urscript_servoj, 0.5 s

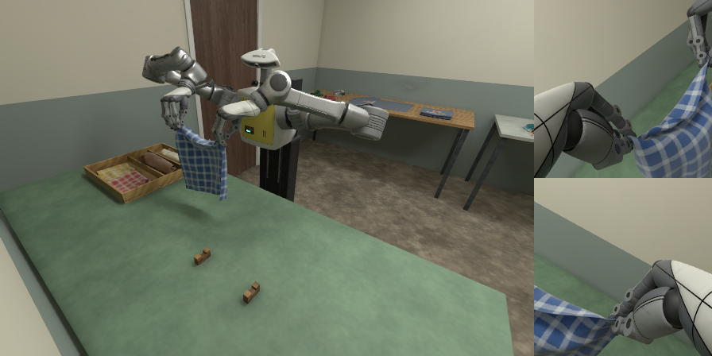R joints 106 52 -67 107 -115 74 -98, 610 14 1137, 29 23 -93, 95 8 32, 0, tips 18 46 135, 26 54 136, 8 54 137, -11 52 132. L joints 70 86 -42 126 83 -54 43, 611 237 1137, 22 -25 -94, -86 41 -31, 0, tips 19 -52 131, 27 -61 136, 6 -51 132, -11 -53 131. Torso joints 605. Base. Camera 1113 754 1410, -72 -49 -50, -58 81 3
servoj([1.8533, 0.9125, -1.1715, 1.8607, -2.0011, 1.2986, -1.7191]) # right
rq_move(255) # right
set_thumb([0.018, 0.046, 0.135]) # right
set_index([0.026, 0.054, 0.136]) # right
set_middle([0.008, 0.054, 0.137]) # right
set_ring([-0.011, 0.052, 0.132]) # right
servoj([1.2214, 1.4959, -0.7287, 2.2057, 1.4431, -0.9476, 0.7540]) # left
rq_move(255) # left
set_thumb([0.019, -0.052, 0.131]) # left
set_index([0.027, -0.061, 0.136]) # left
set_middle([0.006, -0.051, 0.132]) # left
set_ring([-0.011, -0.053, 0.131]) # left
set_torso([0.605])
set_base([0.000, 0.000, 0.0000])

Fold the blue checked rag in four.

servoj([1.8465, 0.8853, -1.1885, 1.7744, -1.9971, 1.2876, -1.7747]) # right
set_thumb([0.022, 0.079, 0.119]) # right
set_index([0.020, 0.035, 0.127]) # right
set_middle([0.005, 0.041, 0.130]) # right
servoj([1.2575, 1.4290, -0.7732, 2.1672, 1.3224, -1.0351, 0.8679]) # left
set_thumb([0.021, -0.073, 0.120]) # left
set_index([0.021, -0.041, 0.128]) # left
set_middle([0.006, -0.050, 0.131]) # left
set_base([0.000, 0.000, -0.0001])
